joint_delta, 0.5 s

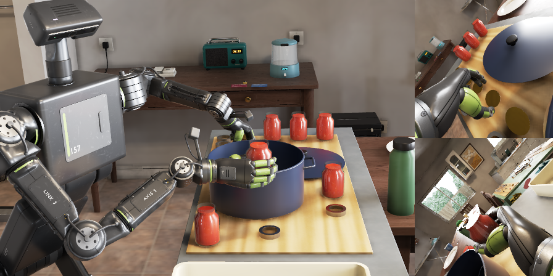R joints 38 -5 -63 94 -16 -39 131, 467 266 1025, 15 98 -9, 99 -15 1, 50, tips 15 13 124, 21 78 125, 4 79 125, -13 80 122, -27 83 109. L joints 103 129 -117 120 36 -78 91, 159 635 868, 0 2 -100, 0 -100 -2, 62, tips 15 -8 124, 24 -85 125, 6 -85 125, -10 -40 66, -21 -39 60. Torso joints 412. Base. Camera 1293 -1065 1634, -57 75 -33, 81 59 -5

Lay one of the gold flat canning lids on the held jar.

R501500500501502498499485t499533493i500482497m500488497r501493499l501496501 L508500425476452558540499t500500500i500500500m500500500r500500500l500500500
